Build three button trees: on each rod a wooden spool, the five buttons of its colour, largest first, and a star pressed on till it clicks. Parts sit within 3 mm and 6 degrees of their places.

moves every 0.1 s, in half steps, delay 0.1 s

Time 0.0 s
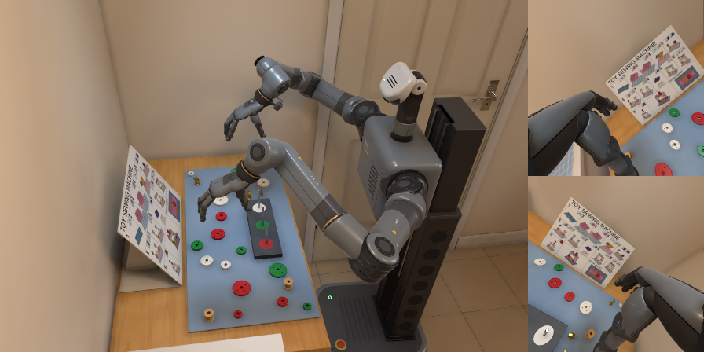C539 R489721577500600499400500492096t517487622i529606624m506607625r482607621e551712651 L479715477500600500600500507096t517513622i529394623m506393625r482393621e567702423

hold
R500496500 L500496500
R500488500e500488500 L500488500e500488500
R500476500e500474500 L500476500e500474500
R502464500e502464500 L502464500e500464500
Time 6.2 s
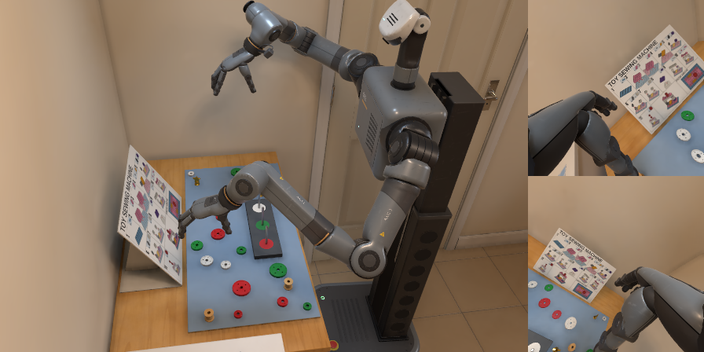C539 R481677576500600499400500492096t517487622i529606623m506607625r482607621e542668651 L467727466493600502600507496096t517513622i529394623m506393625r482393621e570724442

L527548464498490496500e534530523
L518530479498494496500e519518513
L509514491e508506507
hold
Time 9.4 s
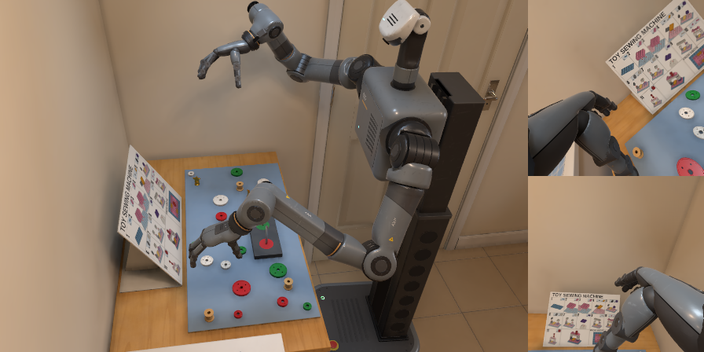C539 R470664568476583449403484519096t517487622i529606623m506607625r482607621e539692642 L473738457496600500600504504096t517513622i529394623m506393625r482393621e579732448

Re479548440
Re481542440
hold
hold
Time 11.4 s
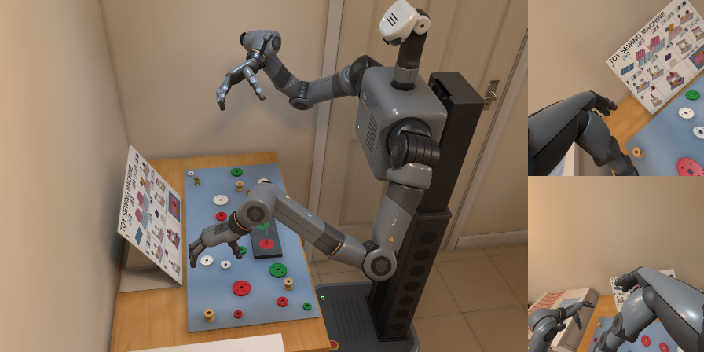C539 R489668545518548414402513486096t517487622i529606623m506607625r482607621e542713631 L473739457496600500600504504096t517513622i529394623m506393625r482393621e579732448

R548472482442480449500e535526509
R537466495438482441500e539526509
R521462510437484433500e541526509
R502460524436486425500e543526509
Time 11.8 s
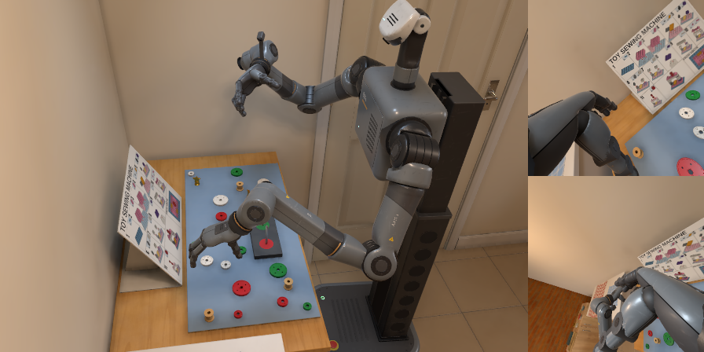C539 R501660540541496409416537461096t517487622i529606623m506607625r482607621e550719633 L473739457496600500600504504096t517513622i529394623m506393625r482393621e579732448

R481466539436490419500e546526508
R460480553434492413500e550526508
R437498563435494407500e552524508
R418524572435494401500e552520508
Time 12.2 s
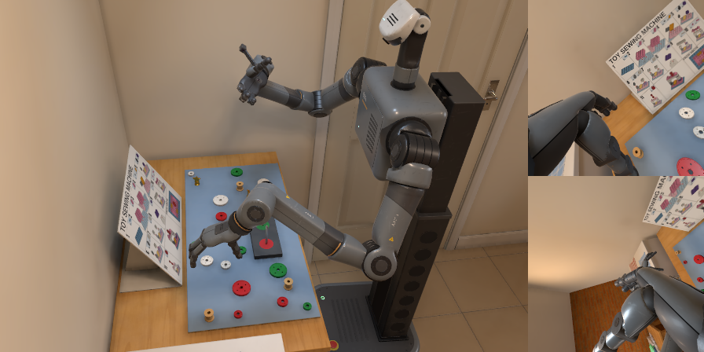C539 R496651549524432431450552431096t517487622i529606623m506607625r482607621e560724636 L474739457496600500600504504096t517513622i529394623m506393625r482393621e579732448

R406556575436496397500e556520506
R400592575438498393500e556518506
R402630573438498391500e558516506
R415664566440500389500e558512504
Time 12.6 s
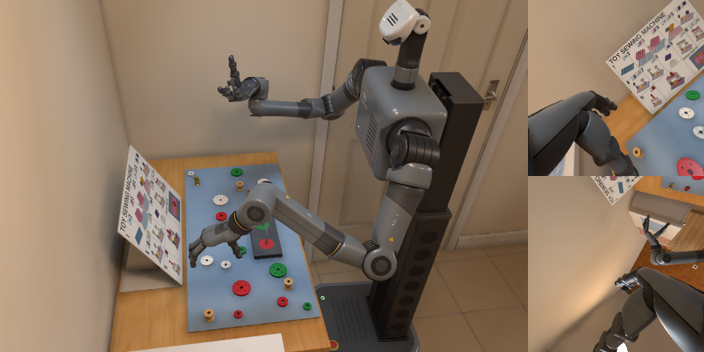C539 R474662567460413471490535407096t517487622i529606623m506607625r482607621e572728637 L473739457496600500600504504096t517513622i529394623m506393625r482393621e579732448

R436694555443500385500e558510504
R463716541442500387500e558508504
R494726526446500390500e556504502
R511696515454504396500
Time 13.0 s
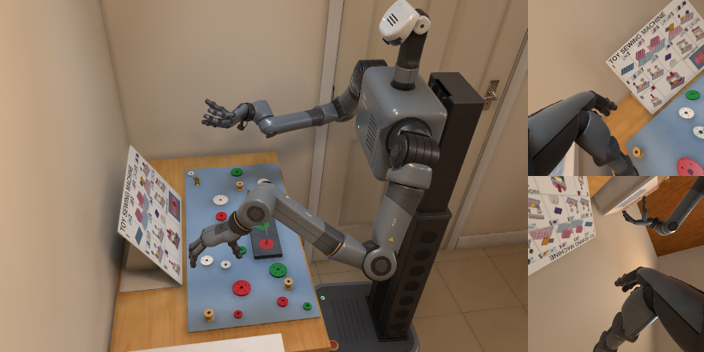C539 R457705581405468500504491400096t517487622i529606623m506607625r482607621e584730639 L474739457496600500600504504096t517513622i529394623m506393625r482393621e579732448

R507642517461514409500
R504602520466520419500
R512588521468524425500e506518478
R521580520469526431500e506516478
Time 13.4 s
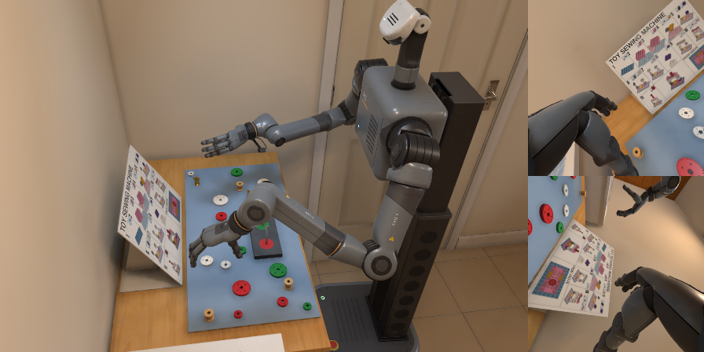C539 R459743585408539506479464409096t517487622i529606623m506607625r482607621e590732636 L474739457496600500600504504096t517513622i529394623m506393625r482393621e579731448

R529572520471528436500e504514478
R535564517473528440500e504510480
R537558515476530444500e504510480
R537550511478528450500e501510482
